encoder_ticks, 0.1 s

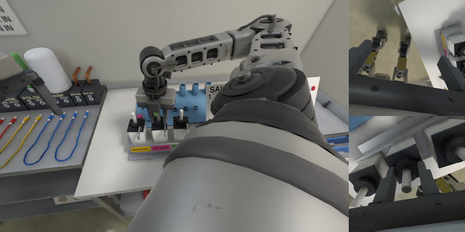R joints 52 90 -62 132 -97 83 110, 296 -343 165, 0 0 -100, -93 -38 0, 35. L joints 117 -1 -99 80 -62 87 -103, 396 -78 335, 0 0 -100, 0 -100 0, 110. Torso joints 462. Base. Head -61 46. Camera 80 -70 536, 34 -61 -72, -87 -49 0
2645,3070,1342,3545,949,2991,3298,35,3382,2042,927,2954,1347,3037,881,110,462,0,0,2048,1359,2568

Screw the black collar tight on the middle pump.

2645,3071,1343,3543,950,2991,3296,45,3382,2041,927,2954,1347,3037,882,110,462,0,0,2048,1359,2568
